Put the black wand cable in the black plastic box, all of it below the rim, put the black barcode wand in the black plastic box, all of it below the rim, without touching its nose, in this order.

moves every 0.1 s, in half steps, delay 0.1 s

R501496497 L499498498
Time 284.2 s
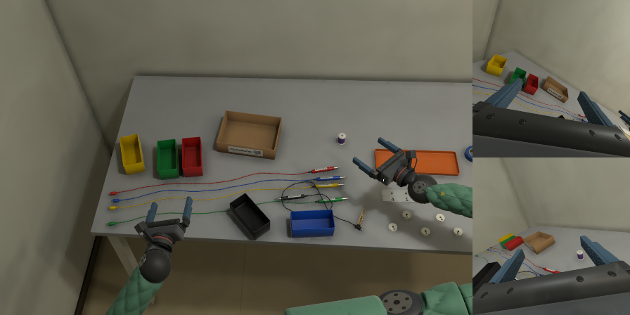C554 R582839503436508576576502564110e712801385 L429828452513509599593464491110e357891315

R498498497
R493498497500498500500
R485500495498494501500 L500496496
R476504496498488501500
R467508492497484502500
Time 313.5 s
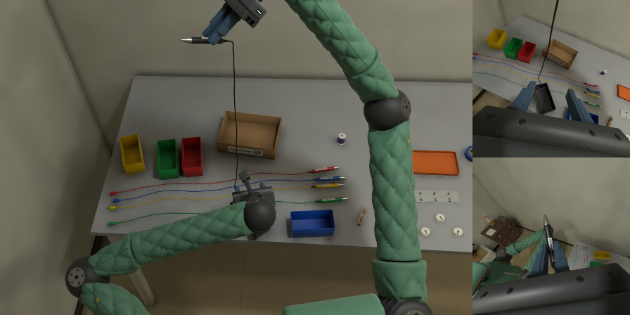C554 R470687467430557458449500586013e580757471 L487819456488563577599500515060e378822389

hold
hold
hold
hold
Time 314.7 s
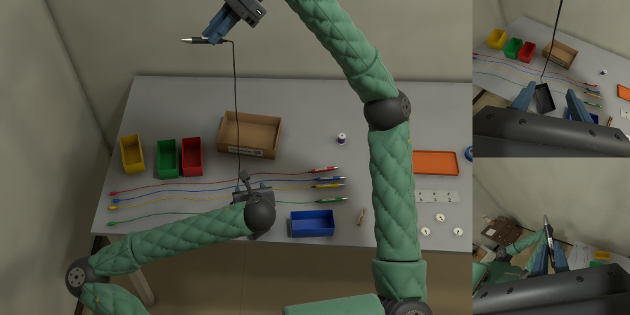C554 R470687467430557458449500586013e580757471 L487819456488563577599500515060e378822389

hold
hold
hold
hold
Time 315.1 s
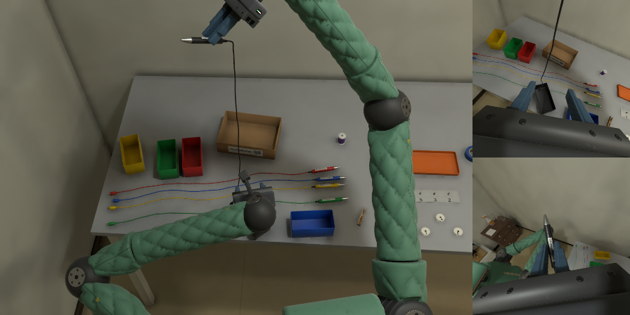C554 R470687467430557458449500586013e580757471 L487819456488563577599500515060e378822389

hold
hold
hold
hold
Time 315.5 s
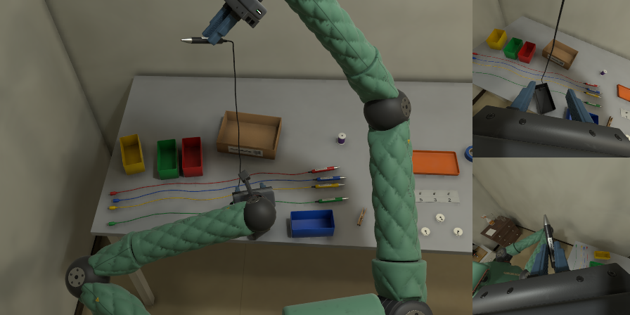C554 R470687467430557458449500586013e580757471 L487819456488563577599500515060e378822389

hold
hold
hold
hold
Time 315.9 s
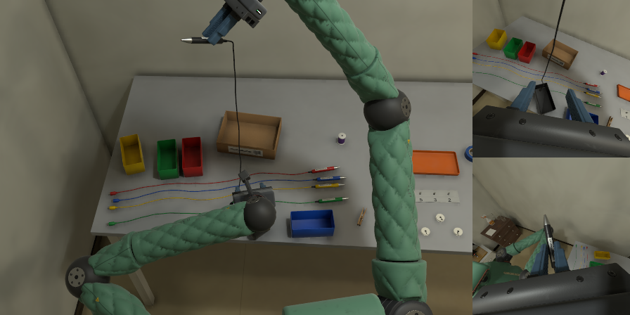C554 R470687467430557458449500586013e580757471 L487819456488563577599500515060e378822389

hold
L494504513
L487512529499500498500
L480522549
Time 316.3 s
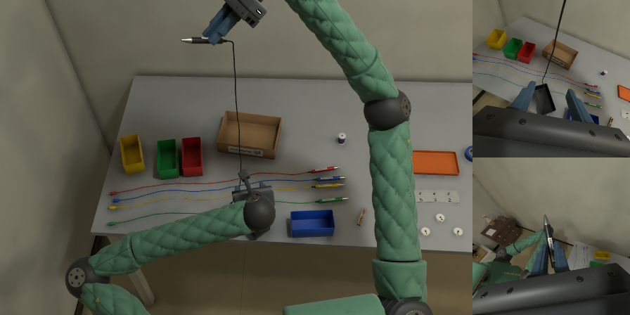C554 R470687467430557458449500586013e580757471 L486820459488563577599500515060e378824388

L479530562
L476532568497502499500
L476530565
R500496496 L481524553
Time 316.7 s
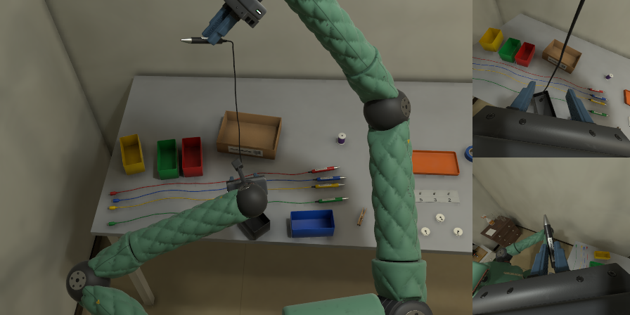C554 R470688467430557458449500586013e580757471 L481827473489565576599500514060e377829388

L487516536
L492506519
hold
hold
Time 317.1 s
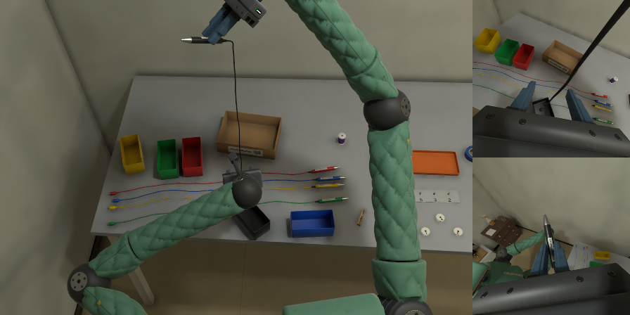C554 R470687467430557458449500586013e580756471 L480830478489564576599500514060e377831388

hold
L498496497500500500460
L498498497500500500460
L501498497500500500460
L501498497500500500460
L501496497500500500469
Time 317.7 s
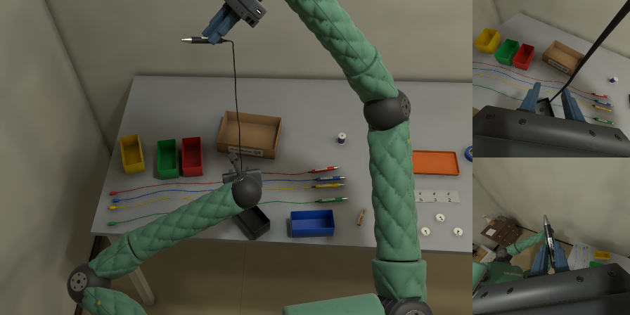C554 R470687467430557458449500586013e580756471 L480830478489565576599500514021e377831388

hold
hold
hold
hold
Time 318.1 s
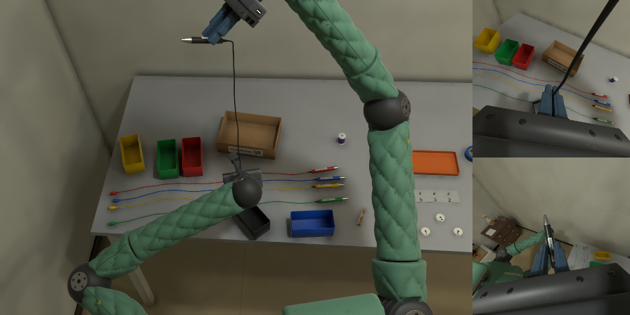C554 R470687467430557458449500586013e580756471 L480830478489565576599500514002e377831388

hold
hold
R489518513 L503516493
R482542529 L511536487502500499500
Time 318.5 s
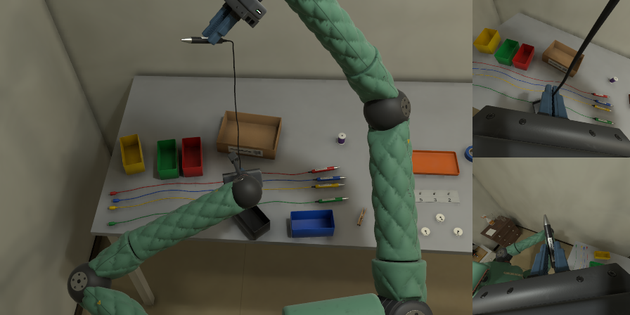C554 R469688468429557458449499586013e580757471 L480831478489565576599500514002e377832388

R487562529 L521554473504500500500
R498566513 L532560460505500501500
R509564499 L541556448507500500500
R514562492 L546550440507500500500e510546508
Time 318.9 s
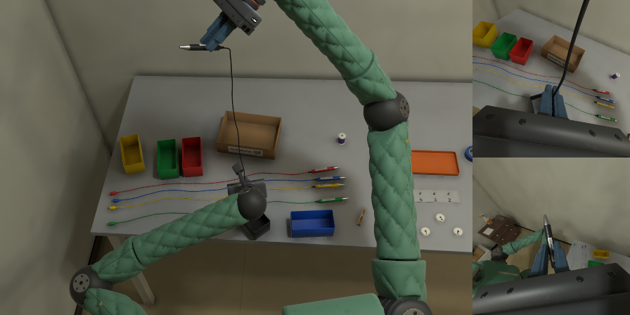C554 R468700473429557458449500586013e585767477 L485841473489562577599500514002e378838389

R512564493e533550527 L544552441
R505572497 L539558444
R501578502 L534564452497500499500
R496586509 L530572456493498500500
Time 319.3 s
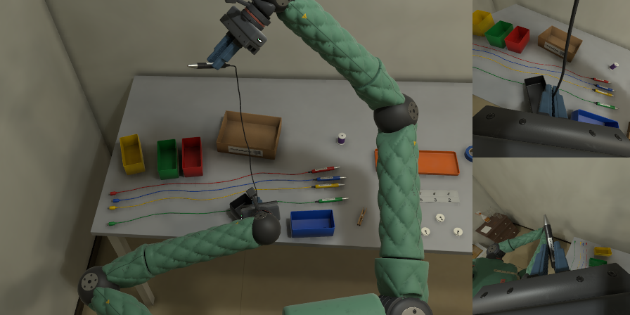C554 R470715472429557458449499586013e593777482 L493853462489560579599499514002e381846391

R481592530 L514578477486492499500
R466592553 L497578502479486496500
R454582567e477550521 L475570529475478494500
R451562569e467534515 L461556547474474492500
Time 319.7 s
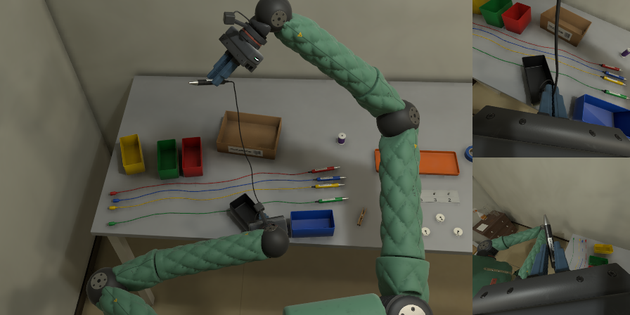C554 R464736482430557458449500586013e593788487 L494871460484570569597499523002e384854393

R451542566 L453538558477476493500
R451530562 L452530559483480494500e501528495
R453530558 L454532556488484496500
R458534551 L460536550491488496500
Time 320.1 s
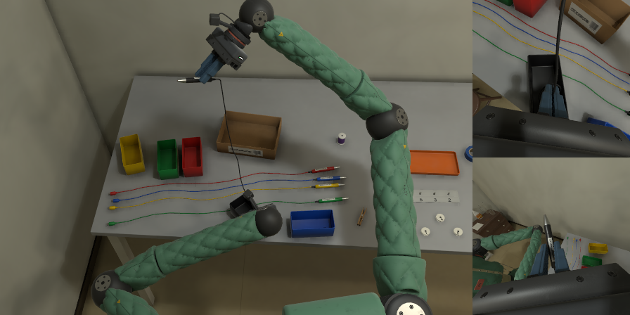C554 R456743495430557458449500586013e585791488 L486878471478579557593499537002e385859393

R470532536 L469530537493492497500
R482522520 L481522523
R491508505 L492508507
R496500498 L497500499
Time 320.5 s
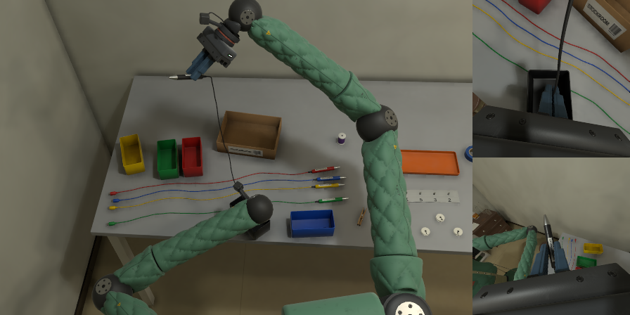C554 R450750502430557458449500586013e582794489 L480884479477582552591499541002e384861392

hold
hold
hold
hold
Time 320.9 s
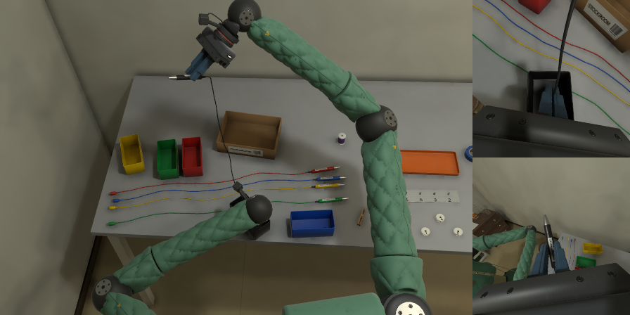C554 R450750502430557458449500586013e582794489 L480884478477582553591499541002e384861392

hold
L500496500
R500496496
hold
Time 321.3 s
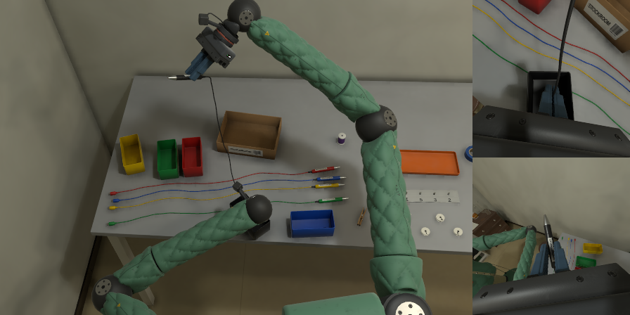C554 R450750502430557458449500586013e582794489 L480884479477582552591499541002e384861392

hold
hold
L501498497500498500524
hold
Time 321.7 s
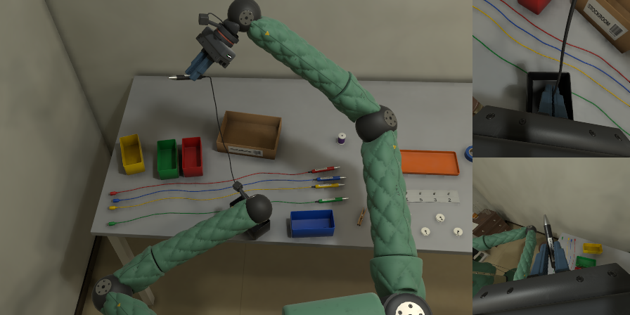C554 R450750502430557458449500586013e582794489 L480884479477582553591499541002e384861392

L501498497500500500500
hold
L498496497
R505494485 L503484489
